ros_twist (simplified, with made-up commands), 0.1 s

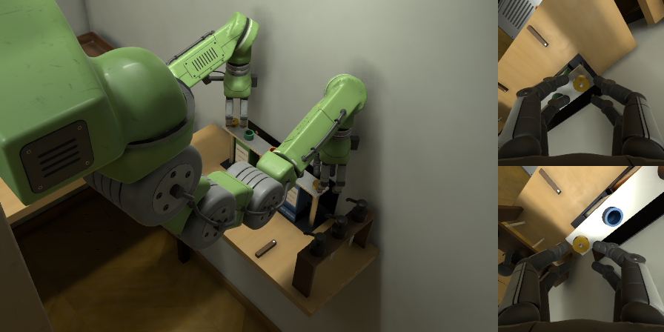R 610 -132 171, 0 0 -100, 66 76 0, 35, tips 18 -26 147, 18 26 146, -18 25 146, -18 -25 147. L 602 175 172, 0 0 -100, 68 73 0, 36, tips 19 26 146, 18 -26 147, -18 -26 146, -18 25 147. Base. Camera -161 -617 1089, 51 49 -71, 73 -69 5

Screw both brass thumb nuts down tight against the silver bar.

right_twist: {linear: {x: 0.011, y: 0.012, z: -0.037}, angular: {x: 0.00, y: 0.01, z: 0.91}}
right_gripper: {position: 0.035}
right_thumb: {thumb_x: 0.000, thumb_y: 0.000, thumb_z: 0.000}
right_index: {index_x: 0.000, index_y: 0.000, index_z: 0.000}
right_middle: {middle_x: 0.000, middle_y: 0.000, middle_z: 0.000}
right_ring: {ring_x: 0.000, ring_y: 0.000, ring_z: 0.000}
left_twist: {linear: {x: 0.016, y: 0.015, z: -0.002}, angular: {x: 0.00, y: 0.00, z: 2.02}}
left_gripper: {position: 0.036}
left_thumb: {thumb_x: 0.000, thumb_y: 0.000, thumb_z: 0.000}
left_index: {index_x: 0.000, index_y: 0.000, index_z: 0.000}
left_middle: {middle_x: 0.000, middle_y: 0.000, middle_z: 0.000}
left_ring: {ring_x: 0.000, ring_y: 0.000, ring_z: 0.000}
cmd_vel: {linear: {x: 0.000, y: 0.000}, angular: {z: 0.00}}
